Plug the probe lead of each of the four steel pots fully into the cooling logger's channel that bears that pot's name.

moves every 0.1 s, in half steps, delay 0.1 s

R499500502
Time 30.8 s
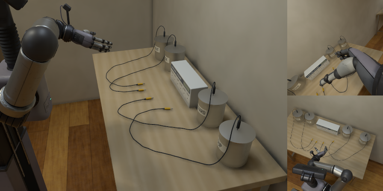C534 R460600499559537571570521431081t513490603i518589604m503590605r489590602e435569414

Rm500499500
Ri498500500m500484499r500491501
Ri496500500m500463488r500464495
Ri496500500m501453468r502446473
Ri497500500m502464463r502456456
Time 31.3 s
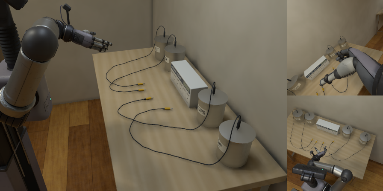C534 R460600499559537571570521431073t513490603i515589604m503563600r489566602e435569414

Rm502483472r502479460
hold
Rm500498494
Rt500501500m500500496r500500497
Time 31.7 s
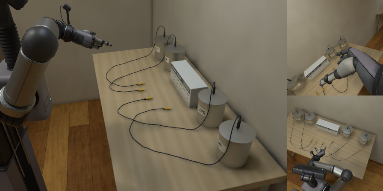C534 R460600499559537571570521431060t513490603i513589604m505536566r491533558e435569414

R504504491499502502500t500508501i500492501
R509512475496504505500t500511498i500489497
R516526450492510508500t500514492i500487491
R524538427491514511500t500513487i500488487
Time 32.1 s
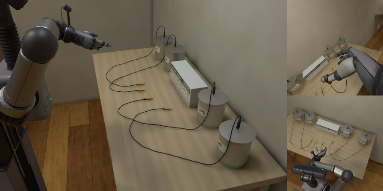C534 R461602497560539570569521430046t513499603i513578604m505537562r491533556e435569413

R529546410487518514500t500510489i500490490
R533548405486518516500t500510493i500490495
R536544409486520516500t501510497i501490498
R541538418486520516500t501506499i501495500
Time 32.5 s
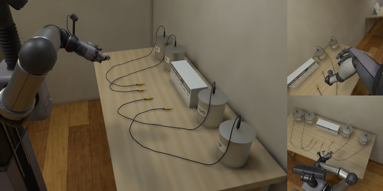C534 R466610481563548561560521423025t513513591i513565592m505537562r491533555e436573404

R547534424486520516500i501495500
R550532426485518515500
R553534421485518515500
R553536416485520515500t500502500
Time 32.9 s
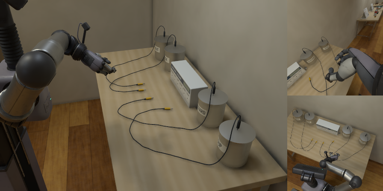C534 R474616467564559550549519415018t514517591i514559592m505537562r491533555e437577394

R552542412486520516500e504542447
R549544408487520514500t500503500e502546446
R547548403487520514500t500503499i500495499m500500499r500500499
R545552399486520516500t500502500i500499500m499500500r500501500
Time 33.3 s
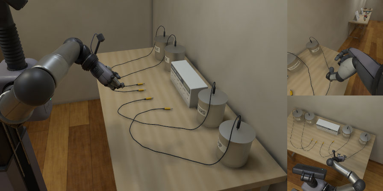C534 R483624451563568537537516408015t514520591i514558592m505537562r491533555e438584385

R539556397486520516500t500504499i500496499m500500499r500500499
R534560395485518515500t500500501i500502500m500500501r500500501
R526562391485518513500t500499500
R520564391485518515500
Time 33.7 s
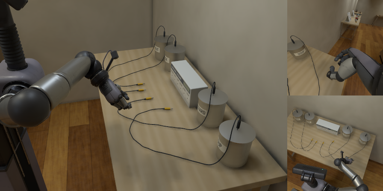C534 R490634433560576525525511404011t514522590i514556591m505537562r491534555e436592376

R511564391486520516500
R503564394486520516500
R502562398487520514500
R504560401485520513500
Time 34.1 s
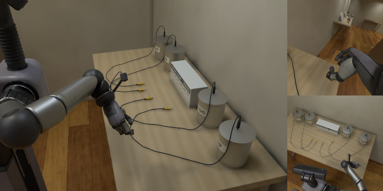C534 R492645413554583512513505401014t514521590i514558591m505537563r491534556e431601367

R510554408489516510500
R516546420492508508500
R518534436
R514522454
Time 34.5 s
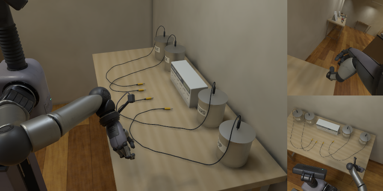C534 R494655397550587503505500400014t514521590i514558591m505537563r491534556e426608362

R508512473
hold
hold
hold
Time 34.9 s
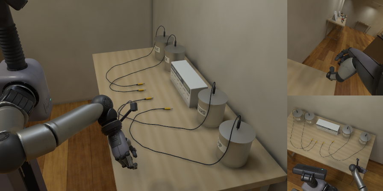C534 R495657392550587503506500400014t514521590i514558591m505537563r491534556e423612359

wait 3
R499498506
hold
hold
R499498502
hold
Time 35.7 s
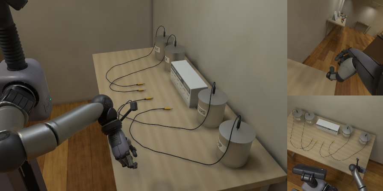C534 R495657392550587503506500400014t514521590i514558591m505537563r491534556e423612359

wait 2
B500502501
B501509502
B502518504
B504527506
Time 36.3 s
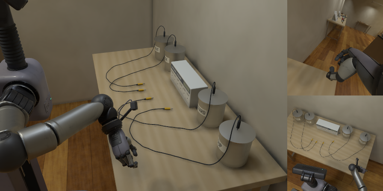C534 R496657394550587503506500400014t514521590i514558591m505537563r491534556e423612361

B504535508
B505543509
B506550511
B507556513
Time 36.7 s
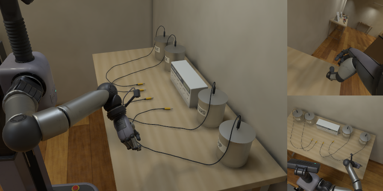C534 R498657414550587504508500400014t514521590i514558591m505537563r491534556e427611376

B507561514
B507565515
B508569515
B508571516
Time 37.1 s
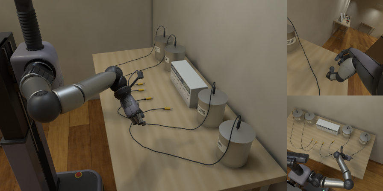C534 R502657445549587506513500401014t514521590i514558591m505537563r491534556e431612404

B508572516
B508571516
B508570516
B507568516
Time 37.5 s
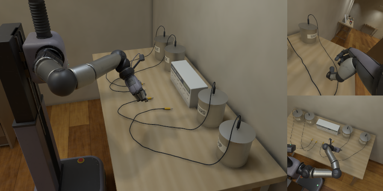C534 R504657482549587508517500401014t514521590i514558591m505537563r491534556e436612437

B507564515
B507559513
B506554512
B505547511
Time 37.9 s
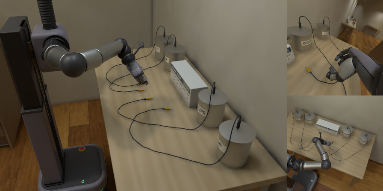C534 R504657514549587510521500402014t514521590i514558591m505537563r491534556e438612467

B505540509
B504532507
B503524505
B502515503
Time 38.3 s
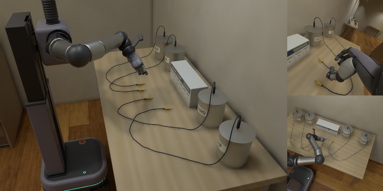C534 R504657534548587511524500403014t514521590i514558591m505537563r491534556e439612486

hold
hold
hold
B500501500 E492500
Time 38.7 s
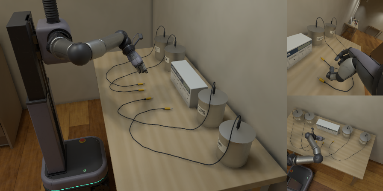C534 R504657536548587512524500403014t514521590i514558591m505537563r491534556e439612490

E470499
E437497
E403495
E378494
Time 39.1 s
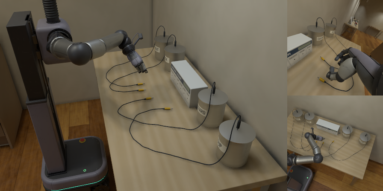C534 R504657537548587512524500403014t514521590i514558591m505537563r491534556e439612491

E367494
E374495
E396496
E430497
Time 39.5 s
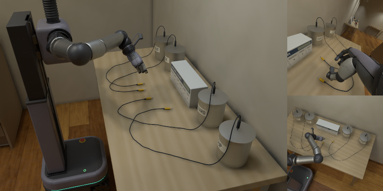C534 R504657536548587512524500403014t514521590i514558591m505537563r491534556e439612490

hold
hold
hold
hold
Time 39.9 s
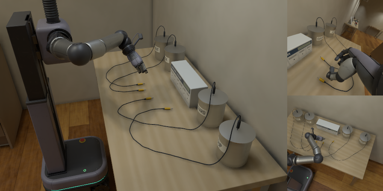C534 R504657536548587512524500403014t514521590i514558591m505537563r491534556e439612491

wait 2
R496518501
R494542502
R490574503
R488598501499502502500
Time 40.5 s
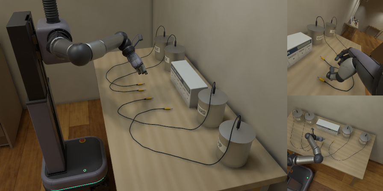C534 R503660536548587512524500403014t514521590i514558591m505537563r491534556e439612490

R488612501
R488616501
R488606501501500502500
R490592501501500502500
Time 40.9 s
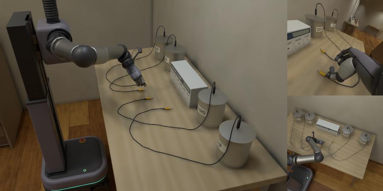C534 R502678536548587511523499403014t514521590i514558591m505537563r491534556e443615493

R494568502
R501546504
hold
R501508502
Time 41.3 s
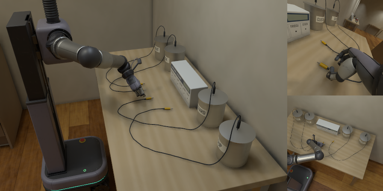C534 R501691536547588511523500403014t514521590i514558591m505537563r491534556e447618496

hold
R498500501
hold
hold
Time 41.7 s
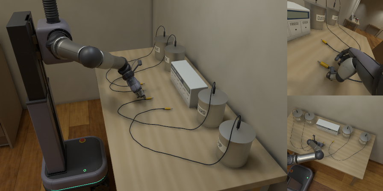C534 R501692536547588511523500403014t514521590i514558591m505537563r491534556e448618496

hold
R514520505
R527540507
R529546509501500502500
R523536508t500504500i500496500
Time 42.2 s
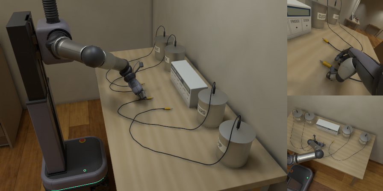C534 R504697537547588511523500403014t514521590i514558591m505537563r491534556e450618498

R510522506t500505500i500495500
R502512501
R500506500i501495500
Ri500495500
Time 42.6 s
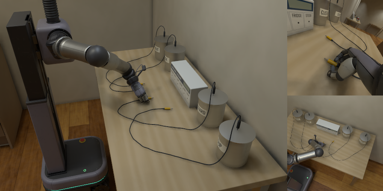C534 R506701538546588511523500403007t514525590i515553591m505537563r491534556e454620502

Rt500502500
Rt500502500i500495500
Rt500503500i500495500
Rt500499500i500499500
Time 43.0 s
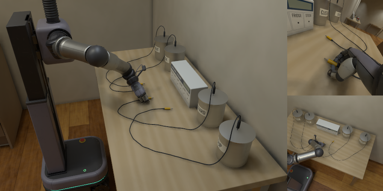C534 R506701537546588511523500403003t515527590i515549592m505537563r491534556e454620502

R499496502t500502499i500498498m500500499r500500499
R499488502t501505498i501496497m500500497r500500497e494502493
R499476502t501507497i501494496e488500487
R499466502t501504498i501497498m500500497e486496485
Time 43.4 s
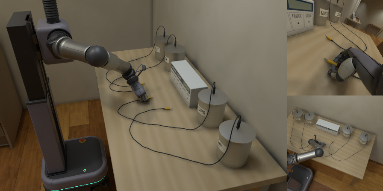C534 R506700537546588511523500403002t515527590i515548591m505537561r491534554e453620501

R498462501t500502499i500497499m500500497r500500498e486490487
R499466502r500500498
Rm500500497r500500498
Rt500503499r500501498
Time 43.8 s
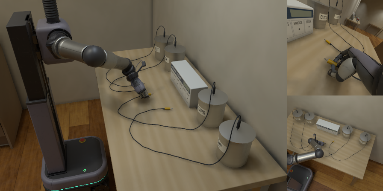C534 R506694538546588511523500403003t515527590i515548591m505537558r491534552e451618499

R498496501
hold
hold
hold
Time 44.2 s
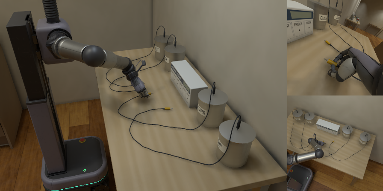C534 R506694537546588511523500403003t514527590i515547591m505537556r491535550e451618499

hold
R501498502
hold
R500498500
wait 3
R502484516
R507468533
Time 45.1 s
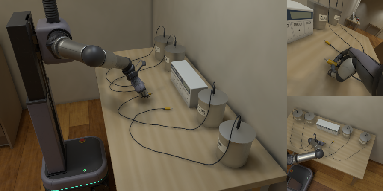C534 R506694537546588511523500403003t514527590i515547591m505537556r491535550e451618499

R515456564500502500500
R522454589
R525466609498504501500
R528482619
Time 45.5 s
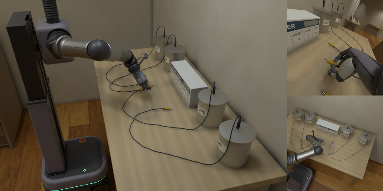C534 R509687548546588511522500403003t514527590i515547591m505537556r491535550e455614505

R531496622
R539506620500502500500r500501499
R552514608500502500500t501504499m500501499
R567522594t501505498i501496498m500501498r500501498e532532601
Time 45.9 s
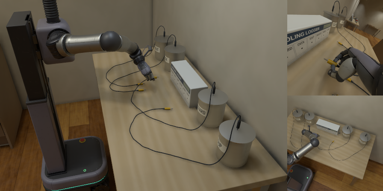C534 R515686568546588509520499402003t514527590i515547591m505537556r491535550e466613524

R574526567t501506498i501495498e522538581
R570526543i501494497m500500498e515536562
R553518521t501507497r500500499e508526537
R534510510
